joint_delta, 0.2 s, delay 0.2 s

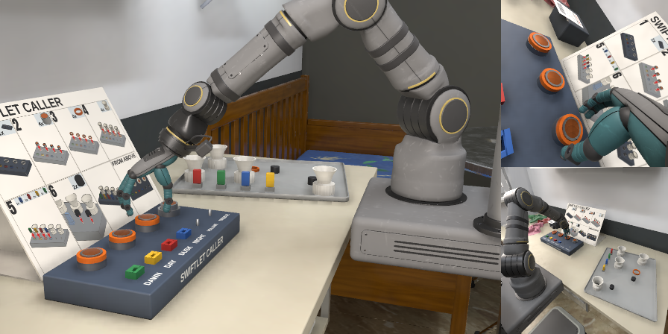R joints -42 35 -24 100 59 17 -57, 540 217 78, 2 -3 -100, 87 49 0, 53, tips 12 6 105, 20 71 105, 6 72 106. Torso joints 531. Base. Camera 73 1064 395, 30 -92 -24, -95 -31 1

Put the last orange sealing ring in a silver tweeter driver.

R585407455581525556404504t500498500i500502500m500502500 B500500500
